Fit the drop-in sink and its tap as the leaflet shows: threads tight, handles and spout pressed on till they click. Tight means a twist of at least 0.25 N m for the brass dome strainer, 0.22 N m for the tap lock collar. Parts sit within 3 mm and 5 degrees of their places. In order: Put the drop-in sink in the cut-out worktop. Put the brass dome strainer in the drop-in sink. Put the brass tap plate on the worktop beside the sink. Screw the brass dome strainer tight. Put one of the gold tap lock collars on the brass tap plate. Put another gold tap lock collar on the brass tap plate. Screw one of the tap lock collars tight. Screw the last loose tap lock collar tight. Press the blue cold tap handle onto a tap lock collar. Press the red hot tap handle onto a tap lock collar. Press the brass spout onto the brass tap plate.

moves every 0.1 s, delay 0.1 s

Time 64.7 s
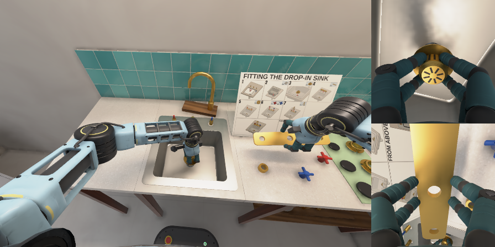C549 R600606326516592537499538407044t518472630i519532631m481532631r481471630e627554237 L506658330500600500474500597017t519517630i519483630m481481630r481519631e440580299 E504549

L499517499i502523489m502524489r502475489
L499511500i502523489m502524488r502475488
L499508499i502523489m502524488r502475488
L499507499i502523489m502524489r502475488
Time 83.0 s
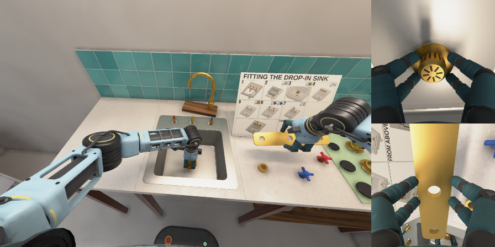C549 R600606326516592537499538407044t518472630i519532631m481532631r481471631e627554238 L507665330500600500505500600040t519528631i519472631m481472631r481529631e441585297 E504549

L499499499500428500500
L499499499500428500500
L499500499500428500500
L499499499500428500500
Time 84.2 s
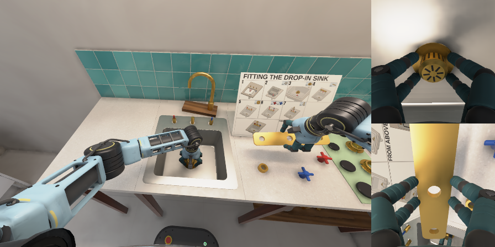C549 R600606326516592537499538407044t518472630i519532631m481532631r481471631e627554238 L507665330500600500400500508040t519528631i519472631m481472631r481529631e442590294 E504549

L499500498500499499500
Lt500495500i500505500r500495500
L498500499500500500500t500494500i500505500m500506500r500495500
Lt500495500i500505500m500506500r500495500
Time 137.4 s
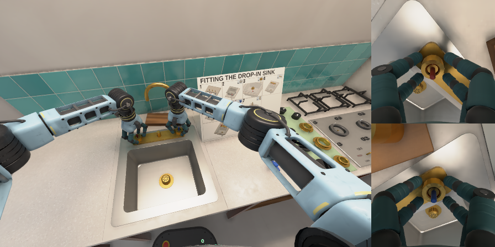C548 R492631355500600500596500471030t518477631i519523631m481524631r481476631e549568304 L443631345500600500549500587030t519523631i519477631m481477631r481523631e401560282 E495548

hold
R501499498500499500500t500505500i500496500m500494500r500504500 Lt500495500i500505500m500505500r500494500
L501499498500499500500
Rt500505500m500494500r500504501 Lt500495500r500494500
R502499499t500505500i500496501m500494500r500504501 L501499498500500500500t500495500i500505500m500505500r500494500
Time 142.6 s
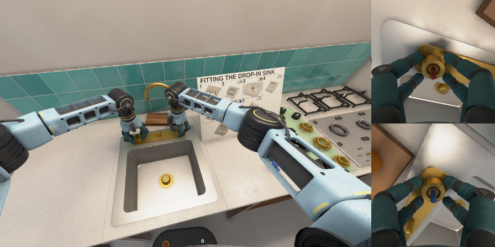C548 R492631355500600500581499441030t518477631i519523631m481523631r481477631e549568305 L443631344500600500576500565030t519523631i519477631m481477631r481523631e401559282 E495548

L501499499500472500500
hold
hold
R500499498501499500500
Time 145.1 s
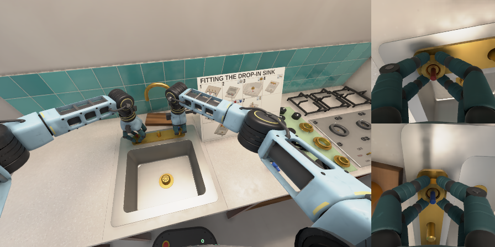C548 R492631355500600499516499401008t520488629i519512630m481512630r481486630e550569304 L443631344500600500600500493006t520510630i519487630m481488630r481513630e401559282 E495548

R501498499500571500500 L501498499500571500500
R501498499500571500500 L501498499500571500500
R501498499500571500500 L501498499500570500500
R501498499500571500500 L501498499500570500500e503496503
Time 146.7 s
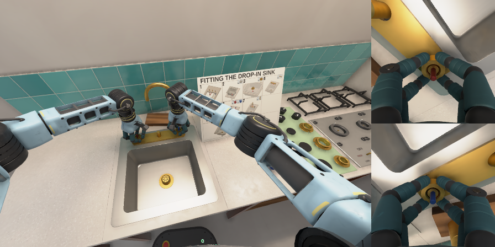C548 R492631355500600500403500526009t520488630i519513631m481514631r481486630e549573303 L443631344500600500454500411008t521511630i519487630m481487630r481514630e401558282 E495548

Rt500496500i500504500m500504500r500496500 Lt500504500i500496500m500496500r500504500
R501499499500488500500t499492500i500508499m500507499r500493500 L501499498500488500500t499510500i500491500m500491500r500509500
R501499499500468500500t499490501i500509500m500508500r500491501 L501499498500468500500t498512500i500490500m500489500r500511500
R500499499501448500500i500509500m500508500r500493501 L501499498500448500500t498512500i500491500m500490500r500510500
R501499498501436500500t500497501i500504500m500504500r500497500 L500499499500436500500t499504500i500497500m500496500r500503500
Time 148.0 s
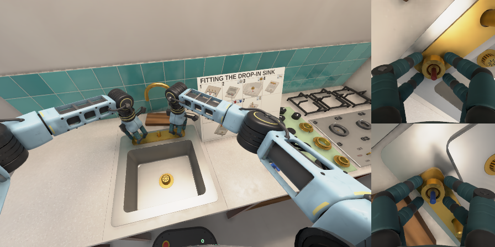C548 R492631355500600500487500401030t519477631i519523631m481523631r481477631e549569304 L443631345501600500594499465030t519523631i519477631m481477631r481523631e401559282 E495548

R501499499501429500500 L501500498500429501500
R501499498500429500500 L501499499500430500500
R501499498500429500500 L501499499500430500500
R501499499500429500500 L501499499500430500500
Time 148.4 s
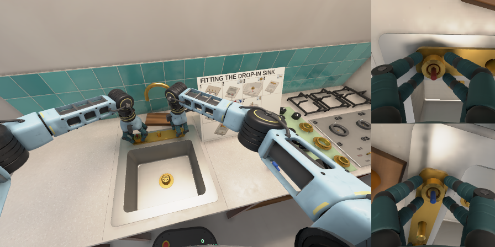C548 R492631355500600500553500415030t519477631i519523631m481523631r481477631e550568304 L443631344500600500595500532030t519523631i519477631m481477631r481523631e401559282 E495548

R501499499500441501500 L501499499500441500500
R501499499500461501500 L501499499500461500500
L501499499
hold
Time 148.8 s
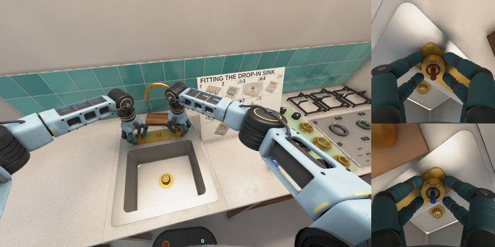C548 R492631355500600500595500469030t519477631i519523631m481523631r481477631e550567305 L443631344501600500553500585030t519523631i519477631m481477631r481523631e401560282 E495548

hold
hold
Rt499505500i500496500m500496500r500504500 Lt500495500i500505500m500506500r500496500
L500499499500499501500
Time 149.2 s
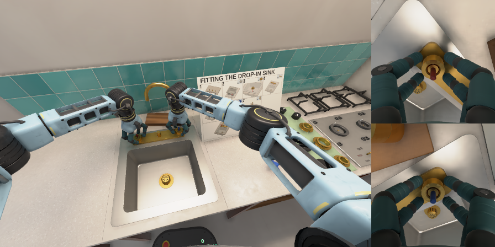C548 R492631355500600500596500472030t519477631i519523631m481523631r481477631e550567305 L443631344501600500550500587030t519523631i519477631m481477631r481523631e401560282 E495548

Ri500496500 L501499499500500501500t500495500m500506500r500496500
Rt500505500i500496500m500496500r500504500 Lt500494500i500505500m500506500r500496500
Rt500505500i500496500r500504500 L501499499500501500500t500495500i500505500m500506500r500496500
R501500499501504500500t501500500i500496500m500496500 L501499499500504500500t500494499m500501499r500496500
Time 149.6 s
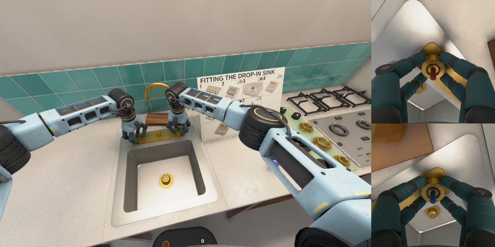C548 R492631355500600500596500472018t518484631i519518631m481518630r481482631e550567305 L443631344500600500550500587016t519516631i519483631m481484632r481518631e401560282 E495548

R501500499500522500500t500498500i500496501m500496501r500504501 L500500499500522500500t500500499i500505500m500500499r500496500
R501500498500543500500t500498500i500501501m500499501r500504501e497505498 L501500499500542500500t499496499i500504499m500507498r500496499
R501499498500559500500t500505499i500496499m500496499r500504499 L501500499500559500500t499491497i500513495m500517494r500488496
R501499499500567500500t500511496i500487494m500488494r500512494 L501499499500567500500t499487495i500517492m500522491r500483492
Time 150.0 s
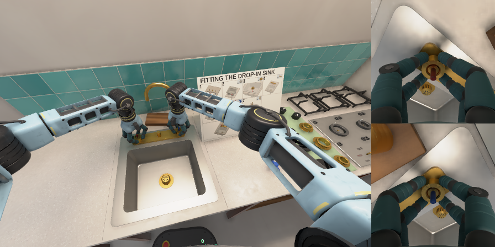C548 R492631355500600500585500448018t519482631i519517632m481516631r481485631e550567305 L443631345500600500571500571012t519514631i519486631m481484631r481517631e401560282 E495548

R501499499500570500500t500517493i500478489m500479489r500520489 L501499499500569500500t500487494i500519491m500522490r500481491
R502499499500571500500t500516493i500477488m500478489r500520489 L501499498500570500500t499487493i500519490m500524488r500480490e501497501
R502498498500571500500i500479490m500480491r500518491 L501499498500570500500t499487494i500520490m500525488r500479490
R502498498500571500500m500481491 L501498498500571500500m500524488
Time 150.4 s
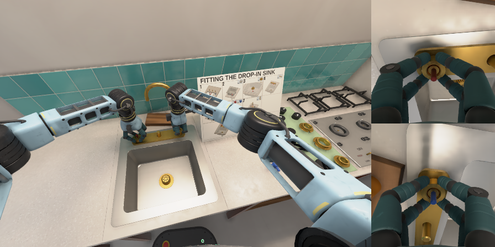C548 R492632355500600500526500403010t520488629i519514630m481513629r481488629e550569304 L443631344500600500600500503006t520510629i519489630m481487631r481515630e401560282 E495548

R502498498500571500500 L501498498500571500500
R501498498500571500500 L501498498500571500500
R501498498500571500500 L501498498500570500500
R501498498500571500500 L501498498500570500500
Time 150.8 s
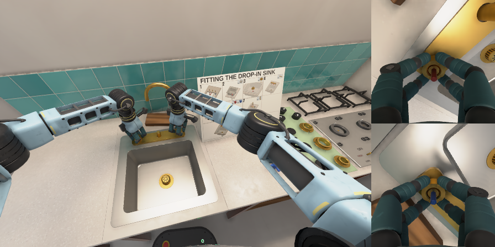C549 R492632355500600500442500418009t520488629i519514630m481513629r481488629e549570303 L443631344500600500567500425005t520510629i519489630m481487631r481515630e401559282 E495548

R501498498500571500500 L500498498500570499500
R501498498500571500500 L500498498500571499500
R501498498500571500500e495507497 L500498498500571500500e502497500
R501498498500568500500 L500498498500567500500
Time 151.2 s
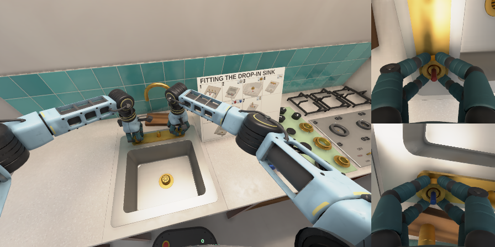C548 R492632355500600500404500473009t520488629i519514630m481513629r481488629e549571303 L443632344500600500505500400005t520510629i519489630m481487631r481515630e401559282 E495548

R501498498500550500500 L500498498500549500500
R501498498500529500500 L499498498500528500500
hold
Rt499507497i500487494m500488495r500511495
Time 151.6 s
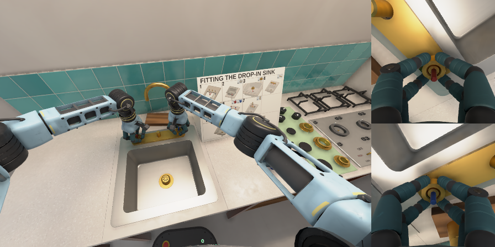C548 R492632355500600500403500525009t520488629i519514630m481513629r481488629e548573302 L443631344500600500455500411005t520510629i519489630m481487631r481515630e401558282 E495548

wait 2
Rt499506498i500488495m500490496r500509496 Lt499491496i500516492m500521490r500481492
R501498498500499500500t499499500i500496498m500498499r500501499 L499498499500499500500t499499499i500506497m500509495r500492496
Rt499492501i500506501m500507501r500492501 Lt499509501i500493500m500495499r500504500
R501498498500496500500t499490501i500509501m500510501r500490501 L499498498500496500500t499513502i500488501m500490500r500508501
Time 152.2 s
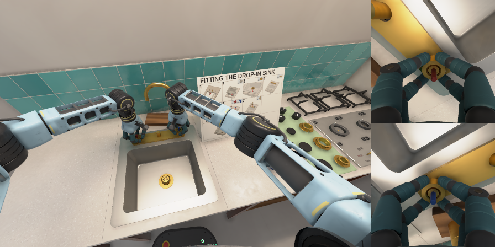C548 R492631355500600500403500526013t520486630i519515630m481514630r481486629e548573302 L443631344500600500454500411009t520512629i519487630m481485630r481516630e401558282 E495548

R501498498500479500500t499489501i500509501m500510501r500489501 L499498499500478500500t499513502i500488502m500490501r500508501
R501499498500458500500i500507501m500508501r500492501 L500499499500458500500t499509501i500489501m500492501r500507501
R501500499500441500500t500498501i500503501m500503501r500497501 L501500499500441500500t499503500i500496500m500497500r500503500
R501499499500433501500i500501500 L501500499500433500500t500499500
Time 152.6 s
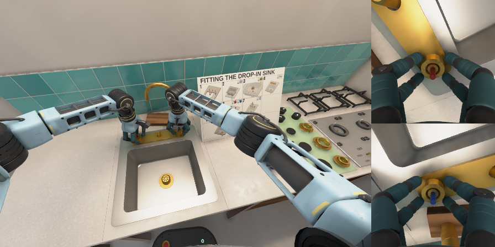C548 R492631355500600500400500491032t519475631i519524631m481524631r481476631e549572303 L443631345500600500487500401034t518525631i519475631m481476631r481524631e401558283 E495548

R501499499500430500500m500499500 L501499499500431500500i500502500
R501499499500429500500t500501500i500499500r500501500 L501499499500430500500
R501499499501428500500 L501499499501430500500e502499502
R501499499500428501500 L501499499501430500500
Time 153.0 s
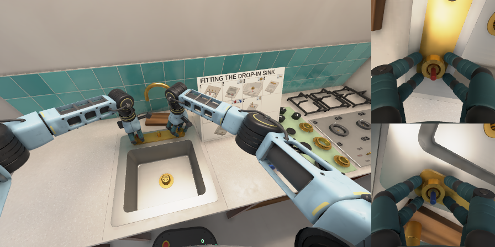C548 R492631355500600500435500424030t519477631i519523631m481523631r481477631e549571304 L443631344500600500559500420030t519523631i519477631m481477631r481523631e401559282 E495548

R501499499500429500500 L501499499501430500500
R501499498500429500500 L500499498500429500500
R501499498501429500500 L500499498500429500500
R501499498500429500500 L500499499500429500500
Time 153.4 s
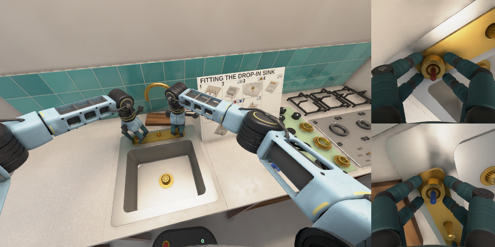C548 R492631355500600500498500400030t519477631i519523631m481523631r481477631e549570304 L443631344500600500597500474030t519523631i519477631m481477631r481523631e401559282 E495548

R501499499500429500500 L501499499500430500500
R501499499500428500500 L501499499500430500500
R501500499500428500500 L501499499500430500500
R502499499500432500500 L501499499500433500500
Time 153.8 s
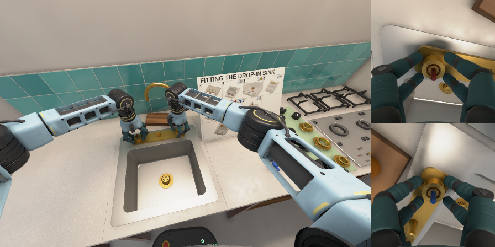C548 R492631355500600500576500435030t519477631i519523631m481523631r481477631e549568304 L443631344500600500582500557030t519523631i519477631m481477631r481523631e401560282 E495548

R502499499500451501500 L501500499500451500500
R501499499500472501500 L501500499500472500500
hold
R501499498
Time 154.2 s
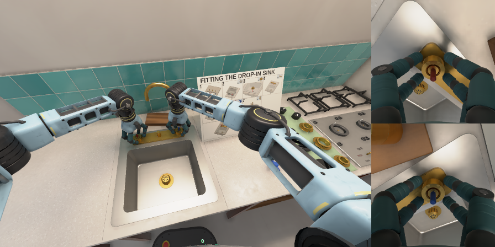C548 R492631355500600500596500473030t519477631i519523631m481523631r481477631e549567305 L443631345500600500551500586030t519523631i519477631m481477631r481523631e401560282 E495548

hold
hold
hold
R501500499501499500500t500506500i500494500m500495500r500505500 L501498498t500495500i500505500m500504500r500496500
L501498498500499500500
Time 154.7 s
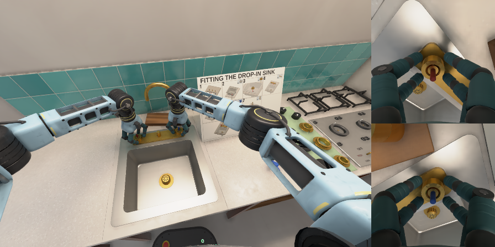C548 R492631355500600500596500473028t519478631i519522631m481523631r481477631e550567305 L443631344500600500550500586028t519522631i519478631m481477631r481523631e401560282 E495548

Rt500506500i500494500m500495500r500505500 Lt500495500i500505500r500496500
R501499498500500500500t500506500i500494500m500495500r500505500 L501498499500500500500t500495500i500505500m500504500r500496500
Rt500506500i500494500m500495500r500505500 L501499499t500495500i500505500m500504500r500496500
R501499498500504500500t500501500i500494500m500495500r500505500 L501499499500504500500t500495500i500505500m500504500r500496500
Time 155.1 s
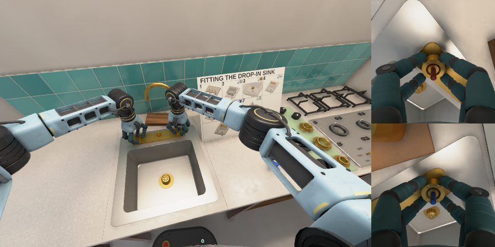C548 R492631355500600500597500474016t519484632i519516632m481518631r481483631e550567305 L443631344500600500550500587017t519517631i519483631m481481631r481519631e401560282 E495548

R501499498500522500500t500502499i500498499m500499500r500501500 L501499498500522500500t500499500i500505500m500504500r500496500e502496502
R501499498500543500500t500508497i500490496m500490497r500509497 L501499498500542500500t500501500i500499500m500501501r500496501
R501499499500560500500t500513495i500483492m500483493r500516493 L501499498500559500500t500496498i500505498m500503499r500497499
R501499499500568500500t500514494i500481491m500481492r500518492 L501500499501566500500t500489496i500514494m500511496r500488495
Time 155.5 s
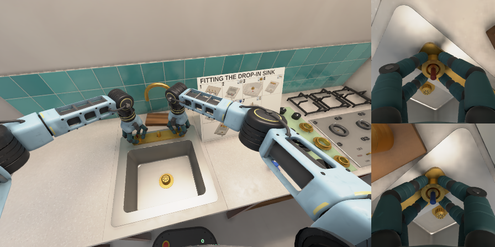C548 R492632355500600500581500442010t519487631i519514631m481515631r481486631e550568304 L443631344500600499577500564015t519515631i519484632m481484631r481516632e401559282 E495548

R501499498500570500500t499513494i500479490m500481491r500519491e496507498 L501499499501569500500t500484493i500523489m500519491r500480490
R501499498500571500500t499513494i500478489m500479490r500521490 L501499499501570500500t499483493i500526488m500521490r500477489
R501498498500571500500i500477488m500478489r500522489 L501499499500570500500t499485493i500525487
R501498499500572500500 L501498499500571500500t499487494i500524488r500480490
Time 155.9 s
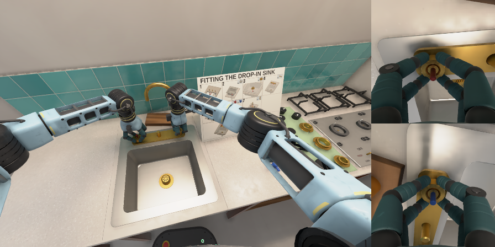C548 R492632355500600500518500402007t520489630i519512631m481513630r481487630e549570304 L443631344500600500600500494008t520511630i519487631m481488630r481513630e401559282 E495548

R501498499500572500500m500479489 L501498499500571500500i500523488
R501498499500572500500 L501498499500571500500
R501498499500571500500 L501498499500570500500
R501498499500571500500 L501498499500570500500
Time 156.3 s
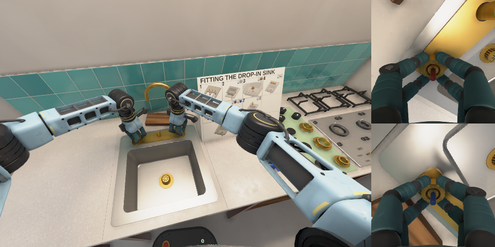C548 R492632355500600500451500413007t520489630i519512631m481513630r481487630e549570304 L443631344500600500574500432008t520511630i519487631m481488630r481513630e401559282 E495548

R501498499500571500500 L501498499500570500500e503496503
R501498499500572500500 L501498498500570500500
R501498499500572500500 L501498498500570500500
R501498499500568500500 L501498498500567500500
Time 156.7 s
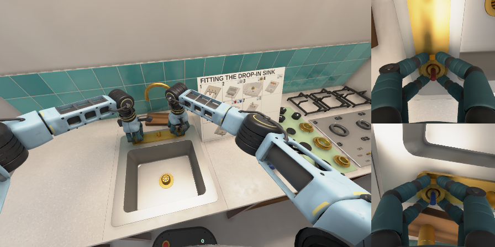C548 R492632355500600500402500482007t520489630i519512631m481513630r481487630e549572303 L443631344500600500496500400008t520511630i519487631m481488630r481513630e401558282 E495548

R501498499500550500500 L501498498500549500500
L501498498500529500500
R501498499501512500500
hold
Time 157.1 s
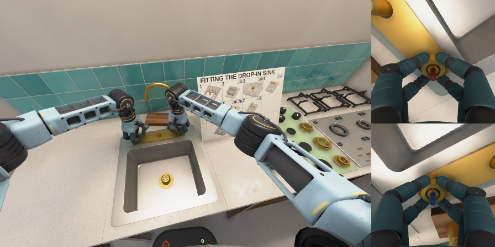C548 R492632355500600499403500525007t520489630i519512630m481513630r481487630e548573303 L443631344500600500455500411008t520511630i519487631m481488630r481513630e401558282 E495548

hold
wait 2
Rt499507497i500488495m500490495r500511495 L501498498500499500500t499494498i500512495m500509496r500490496
R502498499500498500500t500501500i500501500m500501500r500501500 L501498498500498500500t500499500i500501500m500499500r500501500
R501498499500499500500t500498500i500502500m500502500r500498500 L501498498500499500500t500502500i500498500m500498500r500502500
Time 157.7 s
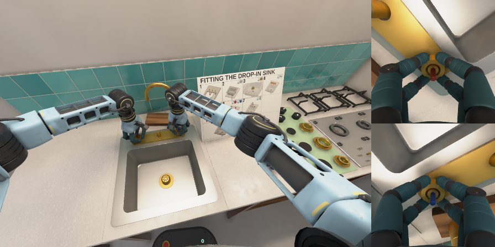C548 R492632355500600500404500527007t520489630i519512631m481513630r481486630e548573303 L443631344500600500454500411009t520511630i519486631m481487630r481513630e401558282 E495548

R501498499500496500500t500496500i500504500m500504500r500496500 L501498499500496500500t500504500i500496500m500496500r500504500
R501499499500478501500t499490500i500508500m500508500r500492500 L501499499500479500500t499510500i500493499m500492500r500509500
R502499499500457501500t499489500i500510500m500510500r500491500 L501499499500458500500t499512500i500492499m500490500r500510500
R502499498500440500500t498489500m500507500r500491500 L501499499500441501500t498510501i500494500m500490501r500508501
